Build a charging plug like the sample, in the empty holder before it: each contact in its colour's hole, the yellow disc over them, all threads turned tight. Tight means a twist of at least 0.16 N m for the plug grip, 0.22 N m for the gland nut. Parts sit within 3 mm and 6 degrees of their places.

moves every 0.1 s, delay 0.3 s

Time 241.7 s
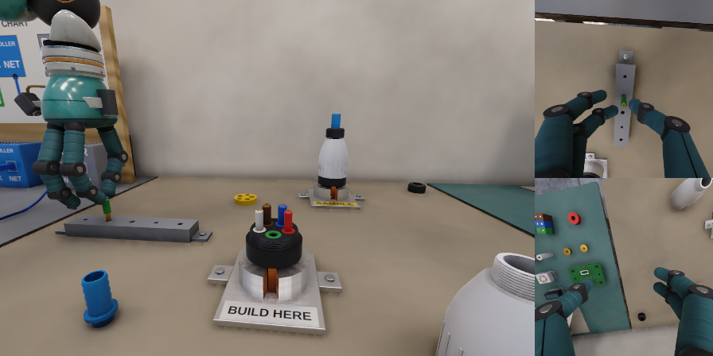C514 R587488301500600500403500523083t500449645i512549647m488550647e631448243 L446525323501600500510500600021t500515645i512469646m488485646e387464275 E506514

hold
hold
hold
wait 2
L500500501
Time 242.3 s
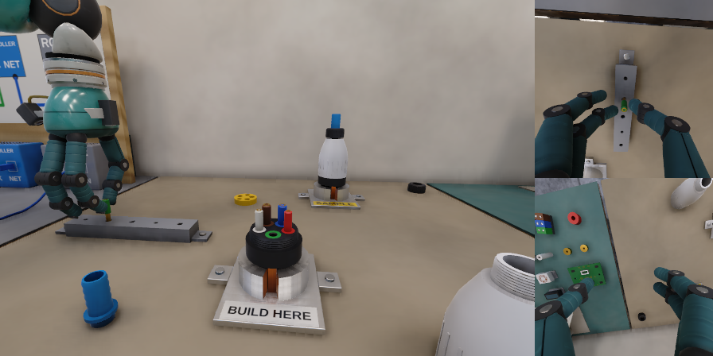C514 R587488301500600500403500523083t500449645i512549647m488550647e631448243 L446527323501600500509499600021t500515645i512469646m488485646e387465275 E506514

L500500502
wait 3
Lt500496499m500505498
hold
Lt500496499
Lt500496499m500504499
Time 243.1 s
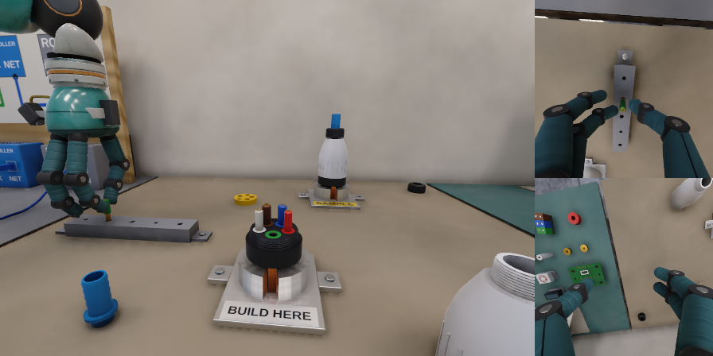C514 R587488301500600500403500523083t500449645i512549647m488550647e631448243 L446527323501600500509499600021t500515645i512469646m488485646e387465276 E506514

Lt500496499
Lt500497500m500504499
hold
hold
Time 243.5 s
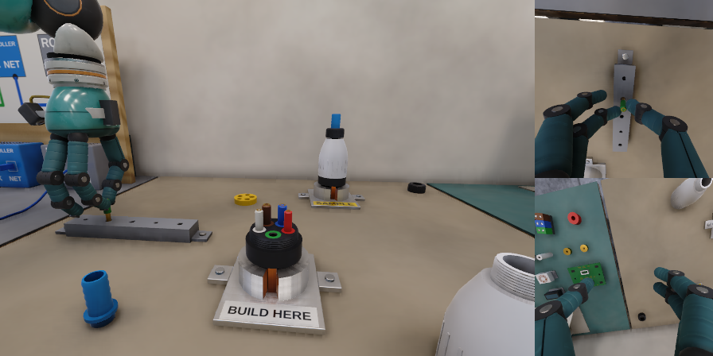C514 R587488301500600500403500523083t500449645i512549647m488550647e631448243 L446527323501600501509499600014t500511644i512469646m488490644e387465276 E506514

hold
L500493500
L501484500
L504477498
